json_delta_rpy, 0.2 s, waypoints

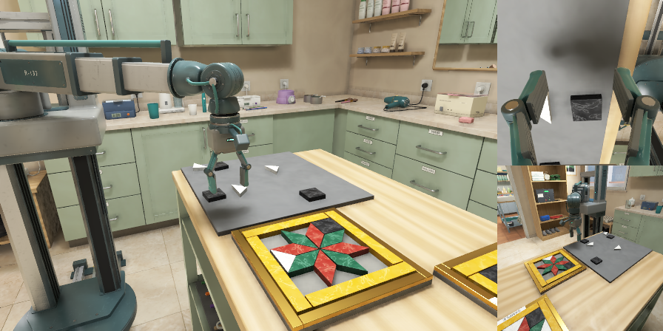R 497 497 83, 1 0 -100, 7 -100 0, 64. Base. Camera 1094 316 346, -88 34 -33, 37 93 -3

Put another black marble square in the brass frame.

{"arm": {"position": {"x": -65.8, "y": -10.0, "z": -4.1}, "rotation": {"roll": 0.0, "pitch": 0.3, "yaw": 1.3}}, "base": {"forward": 0.2, "left": 0.0, "turn_left": 0.0}}
